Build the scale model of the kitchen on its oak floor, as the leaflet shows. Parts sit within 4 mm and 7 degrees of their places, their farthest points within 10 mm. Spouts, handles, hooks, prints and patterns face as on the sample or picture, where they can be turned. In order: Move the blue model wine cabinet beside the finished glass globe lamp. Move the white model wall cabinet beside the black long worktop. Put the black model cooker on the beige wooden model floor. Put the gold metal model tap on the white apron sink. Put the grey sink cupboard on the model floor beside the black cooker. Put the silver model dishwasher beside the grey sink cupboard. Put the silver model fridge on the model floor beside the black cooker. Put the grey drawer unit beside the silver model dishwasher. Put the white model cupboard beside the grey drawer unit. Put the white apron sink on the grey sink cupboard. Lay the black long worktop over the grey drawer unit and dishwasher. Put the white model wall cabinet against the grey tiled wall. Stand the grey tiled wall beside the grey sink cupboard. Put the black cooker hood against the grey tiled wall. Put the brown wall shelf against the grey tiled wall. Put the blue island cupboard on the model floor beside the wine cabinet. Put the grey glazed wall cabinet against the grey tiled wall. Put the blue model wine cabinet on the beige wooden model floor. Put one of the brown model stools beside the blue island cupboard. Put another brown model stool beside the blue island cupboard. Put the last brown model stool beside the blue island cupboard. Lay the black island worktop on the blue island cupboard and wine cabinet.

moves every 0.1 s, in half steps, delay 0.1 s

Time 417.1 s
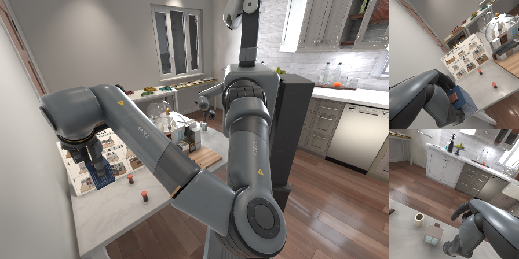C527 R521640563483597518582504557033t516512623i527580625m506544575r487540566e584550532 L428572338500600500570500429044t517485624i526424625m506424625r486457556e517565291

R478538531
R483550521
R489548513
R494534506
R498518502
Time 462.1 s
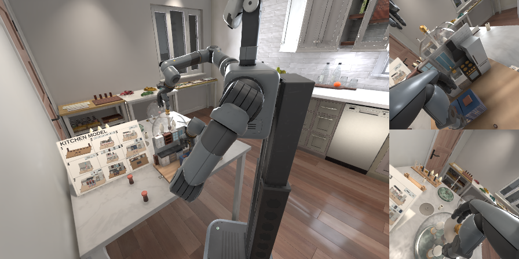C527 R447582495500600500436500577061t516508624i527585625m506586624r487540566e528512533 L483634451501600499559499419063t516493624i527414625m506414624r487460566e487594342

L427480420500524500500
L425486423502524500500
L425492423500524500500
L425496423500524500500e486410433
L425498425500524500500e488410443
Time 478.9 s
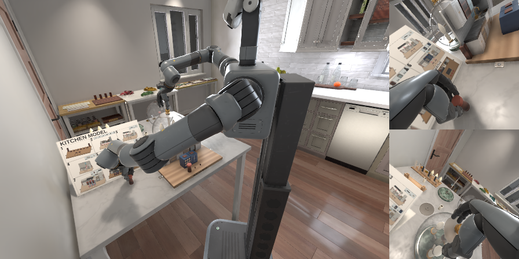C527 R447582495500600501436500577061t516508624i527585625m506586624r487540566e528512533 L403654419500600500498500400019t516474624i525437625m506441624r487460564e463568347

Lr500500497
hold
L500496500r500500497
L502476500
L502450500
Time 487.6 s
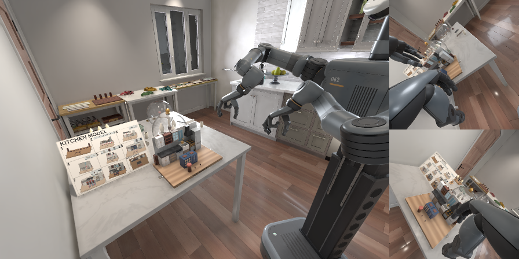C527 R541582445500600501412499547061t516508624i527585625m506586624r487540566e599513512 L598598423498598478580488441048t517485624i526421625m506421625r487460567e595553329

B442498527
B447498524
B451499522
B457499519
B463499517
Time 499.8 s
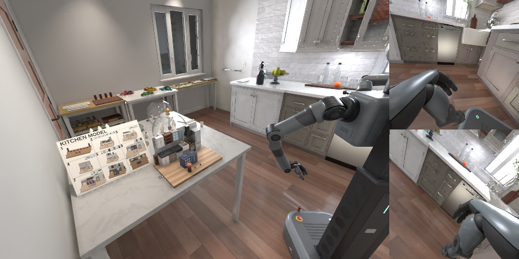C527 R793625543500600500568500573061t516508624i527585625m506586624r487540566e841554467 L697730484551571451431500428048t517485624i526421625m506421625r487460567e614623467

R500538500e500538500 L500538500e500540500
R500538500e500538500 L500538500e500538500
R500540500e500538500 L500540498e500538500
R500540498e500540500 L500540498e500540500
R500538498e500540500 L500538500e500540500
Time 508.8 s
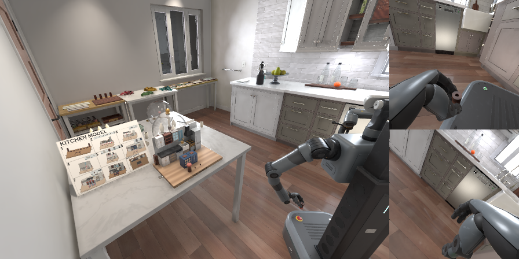C527 R793682543500600500568500573061t516508624i527585625m506586624r487540566e841613467 L704799474551571451430500428015t516469624i525436625m506439624r486457556e621691461

R500498500
R500494500 L500494500
R500488500e500486500 L500486500e500488502
R500480500e500476500 L500480500e502480502
R500474500e500472500 L500476500e504474500
R500468500e500468500 L500470500e502470500
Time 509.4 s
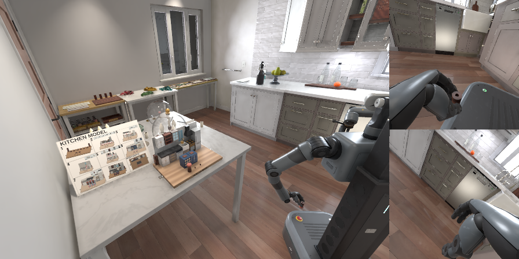C527 R793679543500600500568500573061t516508624i527585625m506586624r487540566e841610467 L704795474551571451430500428015t516469624i525436625m506439624r486457556e621689461

R500462500e500462500 L500462500e500464500
R500458500e500460500 L500456500e498458500
R500452498e500458498 L500452500e496454500
R500450498e500456498 L500450500e494454500
R500452500e500458498 L500454500e496456500
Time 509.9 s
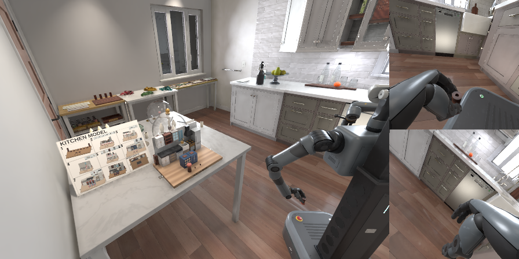C527 R793667543500600500568500573061t516508624i527585625m506586624r487540566e841600466 L704784474551570451430500428015t516469624i525436625m506439624r486457556e620678461

R500460500e500460500 L500460498e500460500
R500462500e500460500 L500462500e502462500
R500462500e500460500 L500460500e502462500
R500460500e500460500 L500458500e500460500
R500458500e500460500 L498458498e500460500
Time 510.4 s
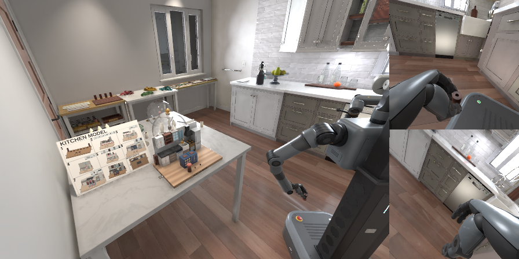C527 R793655543500600500568500573061t516508624i527585625m506586624r487540566e841588466 L704772474551570451430500428015t516469624i525436625m506439624r486457556e620666461

R500458500e500458500 L500458500e500458500
R500460500e500458500 L500460500e502460502
R500460500e500460500 L500460500e500460502
R500460500e500460500 L500460500e500460500
R500460500e500460500 L500460500e502460500
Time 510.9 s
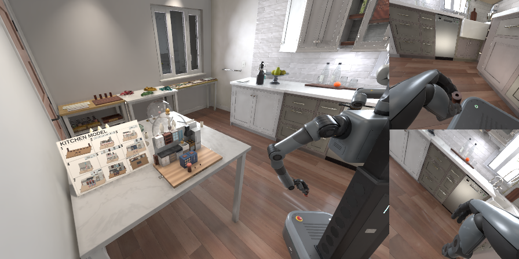C527 R793644543500600500568500573061t516508624i527585625m506586624r487540566e841577466 L704761474551571451430500428015t516469624i525436625m506439624r486457556e620655461

R500458500e500458500 L500458500e500458500
R500458500e500458500 L500458500e500460500
R500460500e500460500 L500460500t502485496e502460500
R500458498e500458500 L500458500e500458500
R500458498e500458500 L500458500e500458500
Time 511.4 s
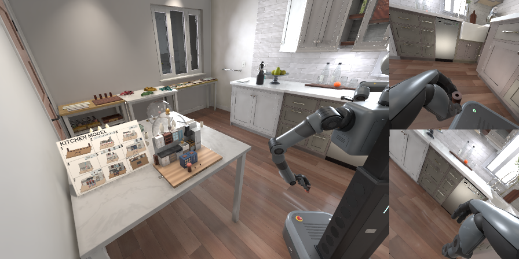C527 R793633543500600500568500573061t516508624i527585625m506586624r487540566e841566466 L704749474551571451430500428015t516469624i525436625m506439624r486457556e620644461

R500460500e500458500 L500460500e502460500
R500458500e500458500 L500458500e500458500
R500458500e500458500 L500458500e500458500
R500458500e500458500 L500458500e500458500
R500460500e500458500 L500458498e502460500
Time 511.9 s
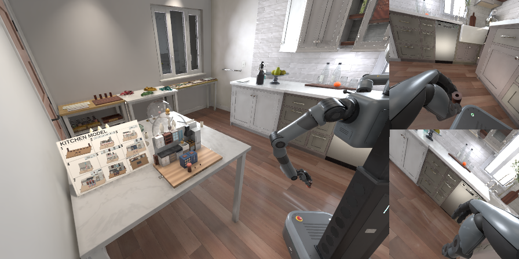C527 R793621543500600500568500573061t516508624i527585625m506586624r487540566e841554466 L704738474551571451430500428015t516469624i525436625m506439624r486457556e620632461

R500458500e500458500 L500458500e500458500
R500456500e500458500 L500458500e500458500
R500456500e500458500 L500458500e500458500
R500458500e500458500 L500458500e500458500
R500460500e500458500 L500458500e500460500
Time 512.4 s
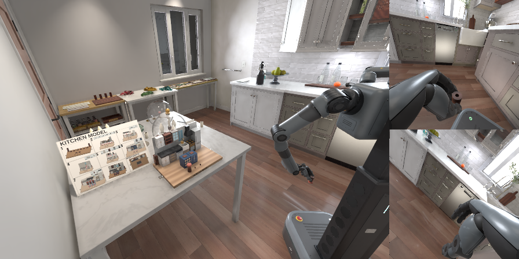C527 R793609543500600500568500573061t516508624i527585625m506586624r487540566e841542466 L704726474551571451430500428015t516469624i525436625m506439624r486457556e620620461

R500460500e500460500 L500460500e500460500
R500460500e500460500 L500462500e502462502
R500460500e500460500 L500460500e502460502
R500458500e500458500 L500456500e500458500
R500458498e500458500 L500456500e500458500
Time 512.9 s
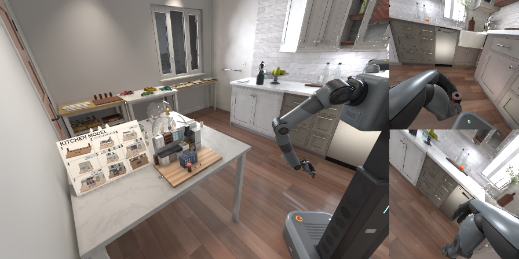C527 R793598543500600500568500573061t516508624i527585625m506586624r487540566e841531466 L704715474551570451430500428015t516469624i525436625m506439624r486457556e620609461

R500456498e500458500 L500458498e500458500
R500458500e500458500 L500460498e502460500
R500462500e500458500 L500460500e502460500
R500466500e500460502 L500464500e504462502
R500470500e500464502 L500472500e508468501
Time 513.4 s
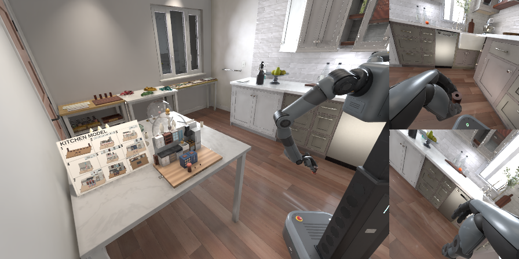C527 R793587543500600500568500573061t516508624i527585625m506586624r487540566e841519466 L704703474551571451430500428015t516469624i525436625m506439624r486457556e620598461

R500476500e500472502 L500478500e506476500
R500484500e500482500 L500482500e502484500
R500490500e500490500 L500488500e498490500
Le498496500
hold
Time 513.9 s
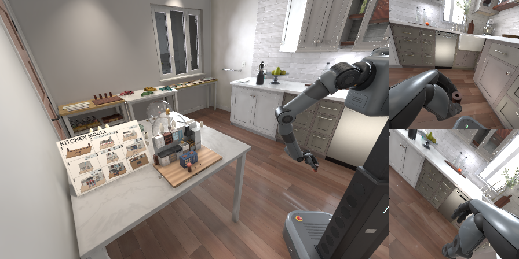C527 R793582543500600500568500573061t516508624i527585625m506586624r487540566e841513467 L704699474551571451430500428015t516469624i525436625m506439624r486457556e621591461

hold
L484490493502500506500
L465478486503498514500
L447468483503496520500
L437460482505494524500
L431456482508492526500
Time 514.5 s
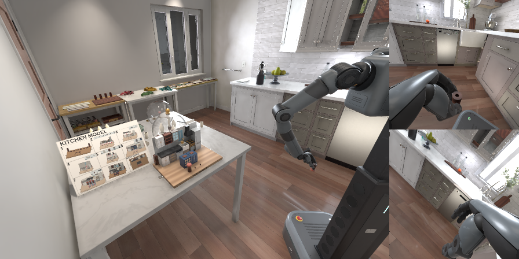C527 R793582543500600500568500573061t516508624i527585625m506586624r487540566e841513467 L697695472545576453432495427015t516469624i525436625m506439624r486457556e614585457

L429454484508492528500
L429452488508492530500
L429452492510492529500
L432454496510492529500
L432456500510490529500
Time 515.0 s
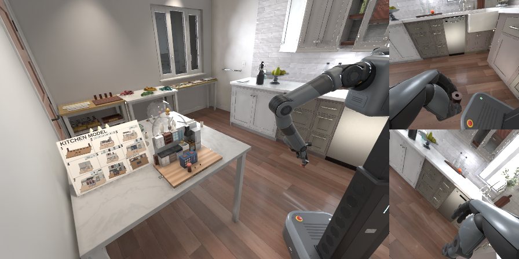C527 R793582543500600500568500573061t516508624i527585625m506586624r487540566e841513467 L679684469528588461440485422015t516469624i525436625m506439624r486457556e601569438

L432456504510490527500
L434456506512490527500
L437456512512490527500e495452458
L437456514512490529500e496452468
L439456518514490527500e498456474
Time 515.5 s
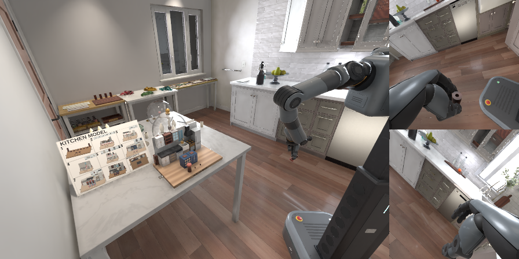C527 R793582543500600500568500573061t516508624i527585625m506586624r487540566e841513467 L657670471504596473454478414015t516469624i525436625m506439624r486457556e598554423

L439458522514490527500
L439460526514490527500t503485496i499510497m500506498
L442460530516488527500
L442460532516488527500
L444460536516490525500
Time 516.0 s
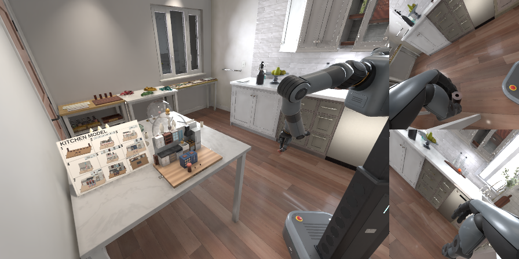C527 R793582543500600500568500573061t516508624i527585625m506586624r487540566e841513466 L641660477483597484467479408015t516469624i525436625m506439624r486457556e598543417

L444460540518490525500
L445462546518490527500e502496494
L447464549518490527500e498500500
L449466551518492525500e500510502
L453472553517492523500e500520506
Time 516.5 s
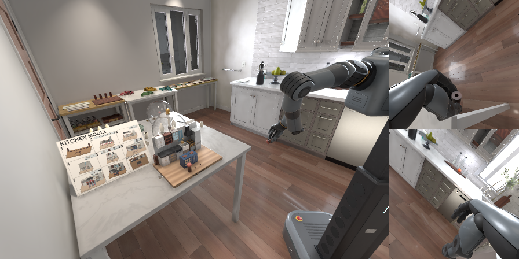C527 R793582543500600500568500573061t516508624i527585625m506586624r487540566e841513467 L623648490458591497482489402015t517469624i525436625m506440624r486457556e599541414

L457478551517492521500e501526508
L468494540513494515500
L480506527509496509500
L491506513504498506500
L498502502
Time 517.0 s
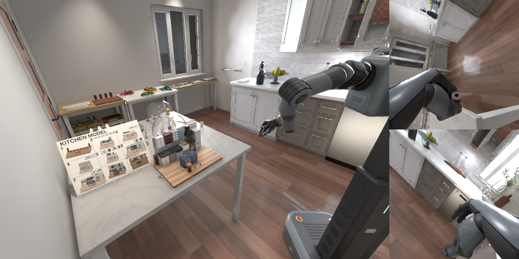C527 R793582543500600500568500573061t516508624i527585625m506586624r487540566e841513466 L613644502444583505490499401015t517469624i525436625m506440624r486457556e599547416

hold
hold
B502500501
B506500506
L500500502 B513500512
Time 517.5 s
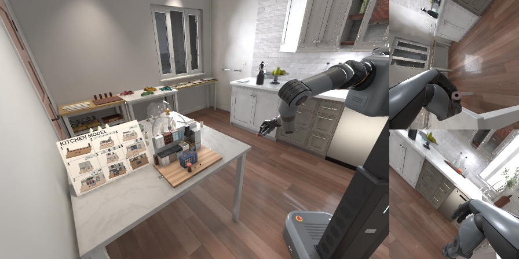C527 R793582543500600500568500573061t516508624i527585625m506586624r487540566e841513467 L612644502443582505490500401015t517469624i525436625m506440624r486457556e599548416

B520500519
Lt501486496 B527501525
R499502508 L498502504 B534501531
R496502506 B540501536
B545502539
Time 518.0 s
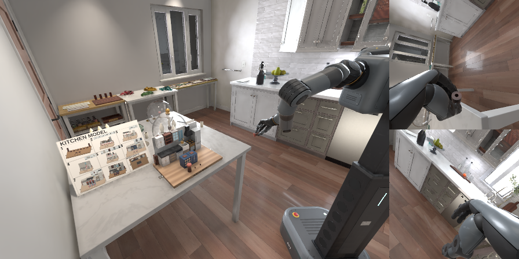C527 R785582557500600500563500577061t516508624i527585625m506586624r487540566e837513488 L608644505443582502496500400015t517469624i525436625m506440624r486457556e600548419

B551502545
B555503548
B559503551
B563503555
B566504557
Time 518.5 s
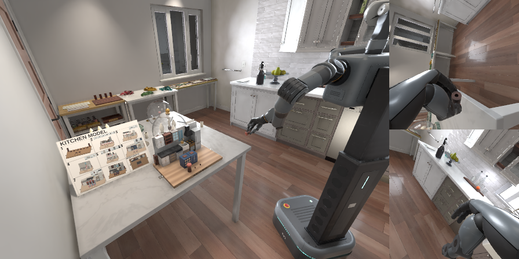C527 R758582598500600500548500588061t516508624i527585625m506586624r487540566e823513536 L593644513443582491515500401014t516469624i525436625m506440624r486457556e602548426

B568504560
B570504561
B571504560
L498500498 B572504562
B571504562
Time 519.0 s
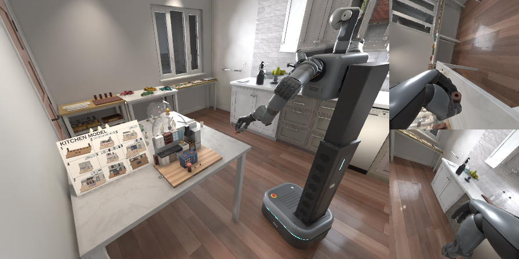C527 R714582639500600500526500596061t516508624i527585625m506586624r487540566e792513595 L574644519447582478538500407014t516469624i525436625m506440624r486457556e602548436

B569504561
R498498498 B567504560
B565504557
B563504554
B559503550
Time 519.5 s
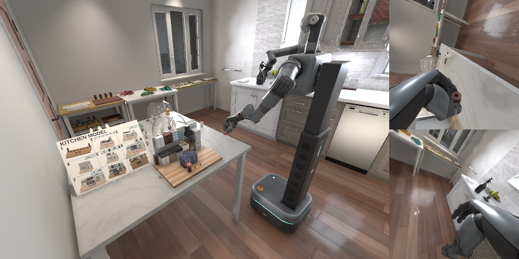C527 R661582670500600500503500600061t516508624i527585625m506586624r487540566e748513645 L553644519454582466558500419014t516469624i525436625m506440624r486457556e600548446

B554503545
B549503542
B544502538
B539502532
L502500500 B533502527
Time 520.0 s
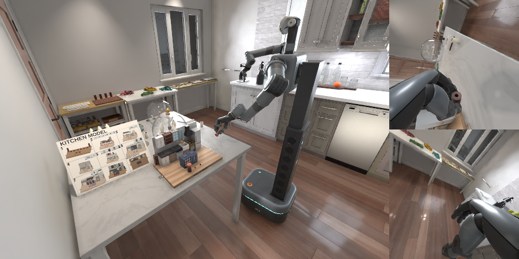C527 R617582684500600500485500599061t516508624i527585625m506586624r487540566e707513675 L538644517461582459572499430014t516469624i525436625m506440624r486457556e597548453

B526501522
B519501514
R508498498 L502496500 B512501509
B505501505
hold
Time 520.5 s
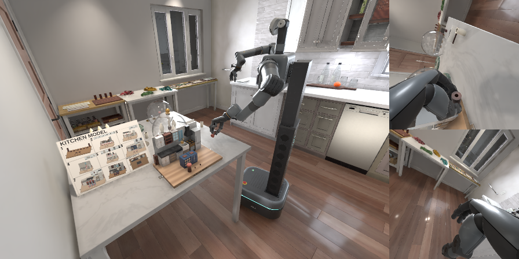C527 R597582689501600500478500597061t516508624i527585625m506586624r487540566e688513686 L530644516464582456577499436014t516469624i525436625m506440624r486457556e595548457

hold
hold
hold
hold
hold
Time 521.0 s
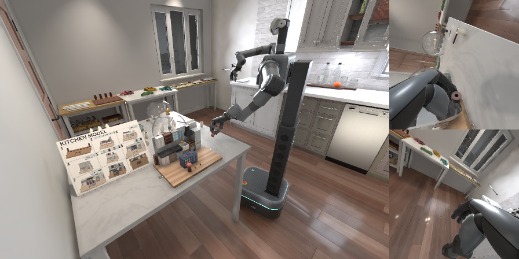C527 R598582688500600500478500597061t516508624i527585625m506586624r487540566e688513686 L531644516464582456577500436014t516469624i525436625m506440624r486457556e595548457

hold
hold
hold
B500500500
hold
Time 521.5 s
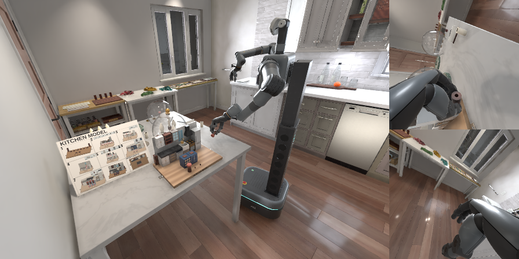C527 R597582688500600500477500597061t516508624i527585625m506586624r487540566e687513686 L531644516464582456577500436014t516469624i525436625m506440624r486457556e595548456

hold
hold
hold
L504504500498500502500
L506512502494498504500
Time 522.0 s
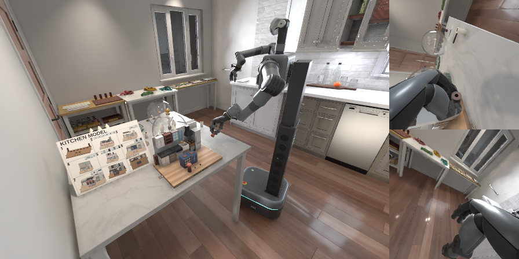C527 R597582688500600500477500597061t516508624i527585625m506586624r487540566e687513686 L531644516464582456577500436014t516469624i525436625m506440624r486457556e595548456

L512522503489496509500
L516528505487496511500
L518532507485496511500
L518538507485496513500
L518546505485496513500
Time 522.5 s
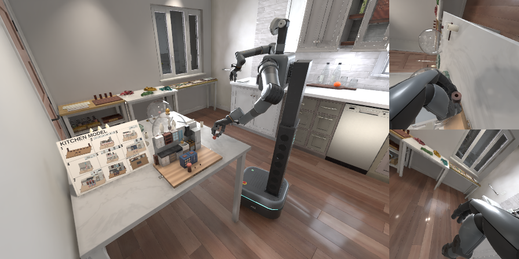C527 R597582688500600500477500597061t516508624i527585625m506586624r487540566e687513686 L534651517458573445579499439014t516469624i525436625m506440624r486457556e597560459

L516550505487496511500
L510540503492498506500
L506528502496500502500
L502518500
L500510500500500500500
